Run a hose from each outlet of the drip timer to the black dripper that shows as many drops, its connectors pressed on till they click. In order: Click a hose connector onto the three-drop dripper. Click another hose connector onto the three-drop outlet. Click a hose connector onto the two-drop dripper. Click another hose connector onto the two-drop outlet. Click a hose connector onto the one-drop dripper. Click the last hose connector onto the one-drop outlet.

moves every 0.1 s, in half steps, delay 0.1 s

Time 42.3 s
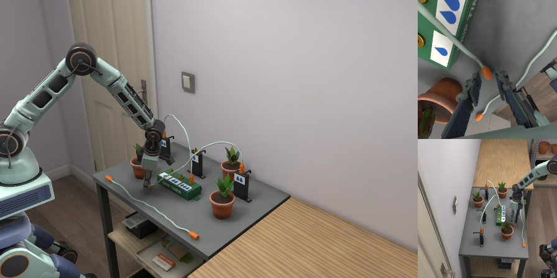C525 R435698562480595523497523403030e398562532

hold
R500502500
R500500498500500500470
hold
R500500500
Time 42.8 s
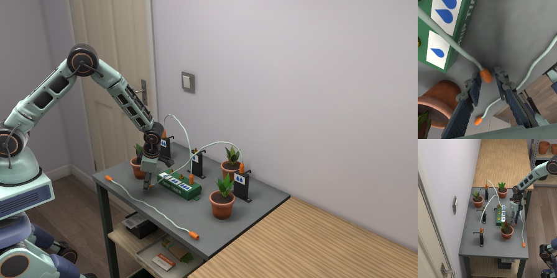C525 R435699562480595523497523403027e398562532

hold
hold
hold
hold
hold
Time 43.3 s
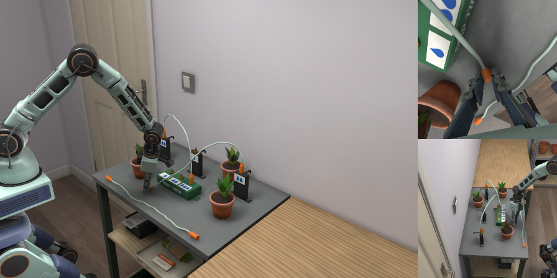C525 R435699562480595523497523403017e398562532

R500498500501498494500
R504492501500498488500
R512482502501498478500
R521474505501496469500
R531464507501496465500
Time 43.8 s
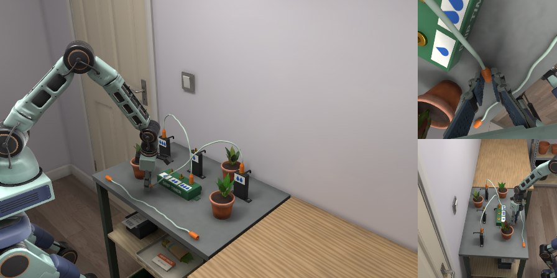C525 R436698563489597523501524403017e395559532

R545458513500496464500
R553456516500496464500
R561456517500496462500
R561458517500494462500
R559464517500494462500
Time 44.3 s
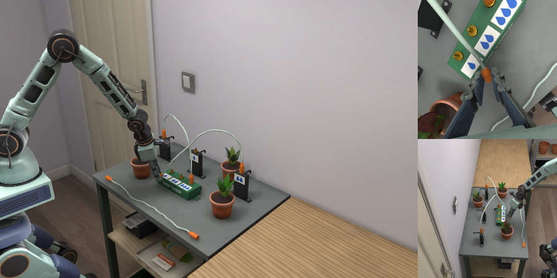C525 R450686566524594524514521403017e384549530

R553474514498496462500
R547482513498498462500
R538492512498498462500
R532498509498496462500
R525504506496496462500
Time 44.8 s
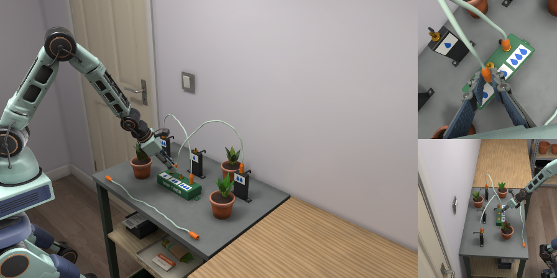C525 R462680570552582523522513403017e384549529

R519504507496498464500e535528505
R513506506497498468500e534530509
R510506500498498474500
R504504501499498482500
R502502502498500490500
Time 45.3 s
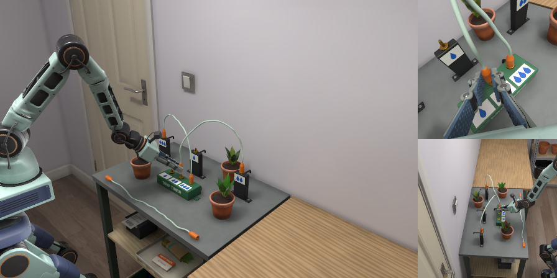C525 R467682571575562523528502404017e393557531

hold
hold
hold
R502506498502500498500
R501512496
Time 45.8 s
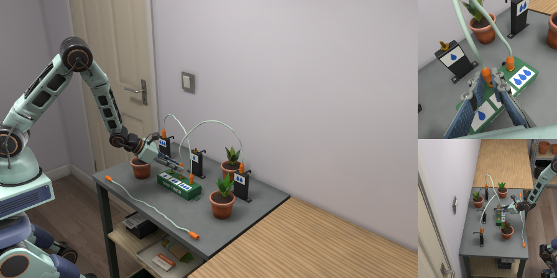C525 R467682571577560522528500404017e394558532

R501516496
R500514498
R500516500
R500518500
R500514500
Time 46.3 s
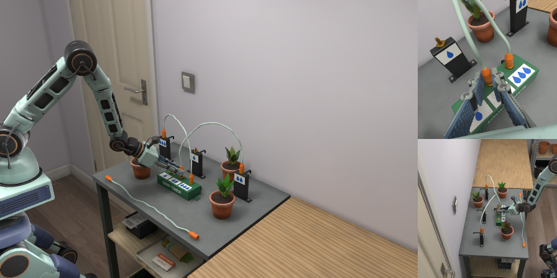C525 R467686571577559523528501404017e398562532

hold
hold
R498522498499500504500
R495536497
R493546497499500506500
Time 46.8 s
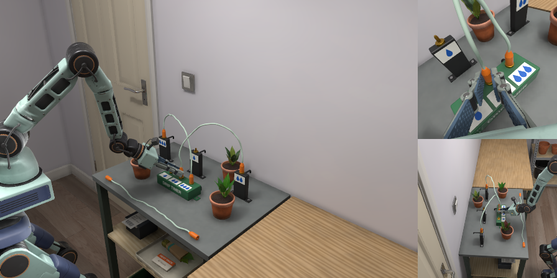C525 R467687571577559523528501404017e398562532

R491552495498500510500
R491546495
R491544495
R493530497496500513500
R496516499496500511500
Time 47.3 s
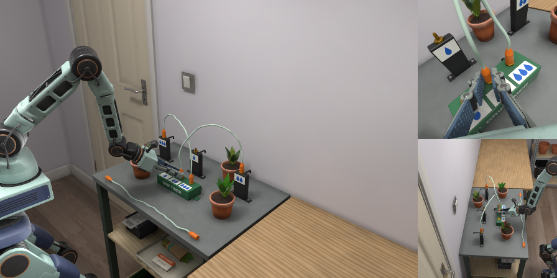C525 R467689571579557523528501404017e400565533

R498504498497500509500
R500496498499500504500
hold
hold
R500498498500500500512
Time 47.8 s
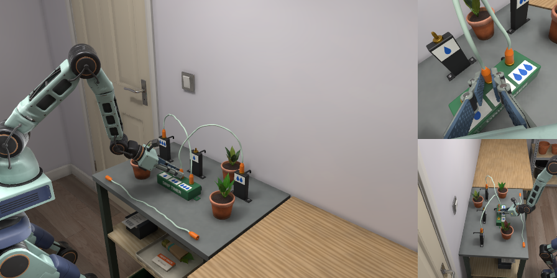C525 R467689571577559523528501404017e399563533

R500500500
R500502500500500500500
hold
hold
hold
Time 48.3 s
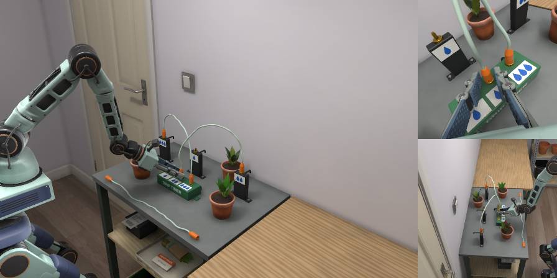C525 R467689570577559523528501404029e399563533

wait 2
R494496499503502506500
R488492498506504511500
R475486496511506521500
R463482494516508528500
R456480491517510530500
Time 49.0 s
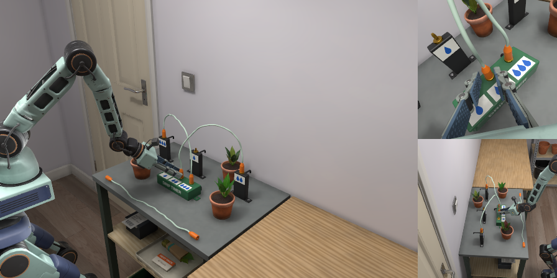C525 R464687570573564524525507403029e396559530

R450484494515510532500
R446490494515512532500
R444492494515512532500
R441494495513512532500
R437496498513514534500
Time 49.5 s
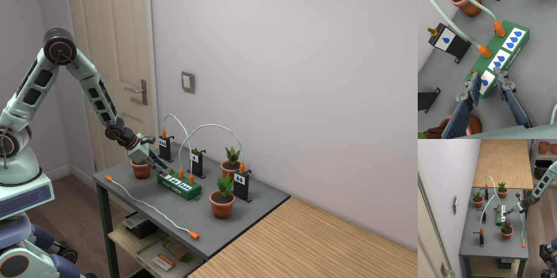C525 R451683568555579528510527404029e385549521

R435498500513514532500
R435500500511514533500
R433500500509514533500
R434502504509514533500
R432506508509514533500
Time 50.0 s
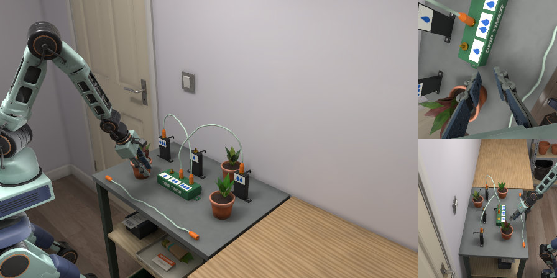C525 R433682568533589531487537408029e377544516

R431508513507514533500
R428510517507516533500
R426514522505516534500
R429520525505516534500
R432522529503514534500
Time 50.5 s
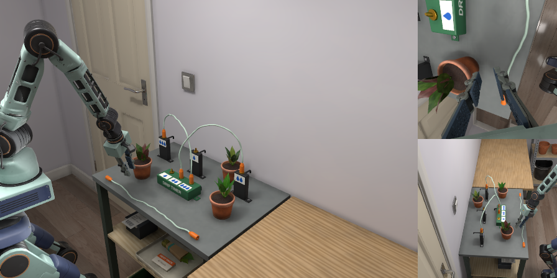C525 R412685573507593535460535415029e377544517

R436524528503514534500
R440524528501516534500
R449522522501516534500
R458520519501514532500
R474514514500512528500
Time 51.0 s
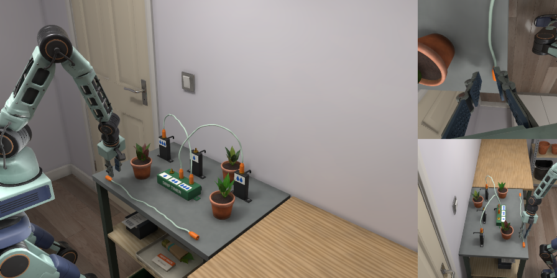C525 R395691580483591538439520424029e386550522

R483510509498510525500
R492506503499508516500
R496502503500504510500
R500500500
hold
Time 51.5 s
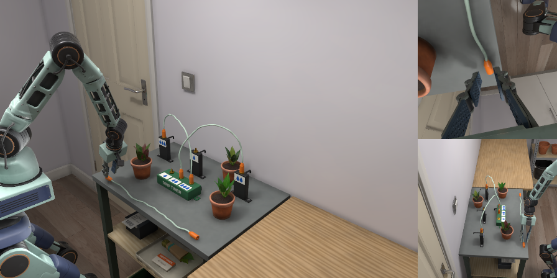C525 R392693582471587539431509428029e390553524

hold
R496510501
R490520502
R488528504
R488530504
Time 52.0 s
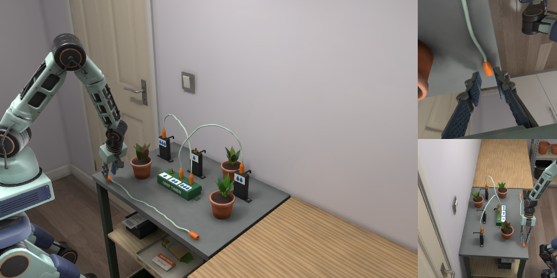C525 R391695582470587539431509428029e392555524

R493524505
R497514505
R498506502
R500502500
R500502500500500500471
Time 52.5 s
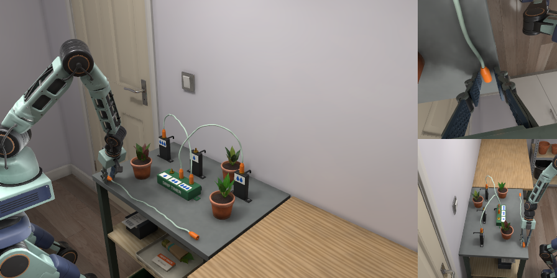C525 R390701583470587539431509428029e396559524

hold
hold
hold
hold
hold
